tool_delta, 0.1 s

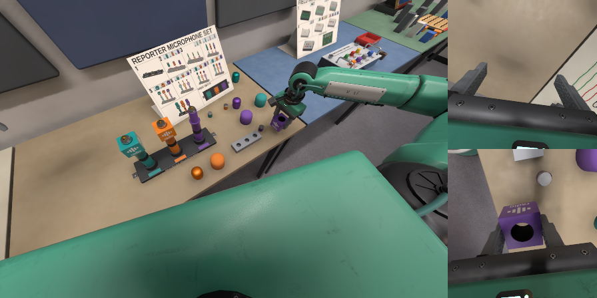R 246 499 430, -1 100 0, -56 0 83, 53. L -556 270 172, 0 100 -1, -58 -1 -82, 110. Base. Camera 568, 0 86 50, 100 0 0

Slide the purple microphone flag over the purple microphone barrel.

R539519467500500500490 L499500500 B500500500
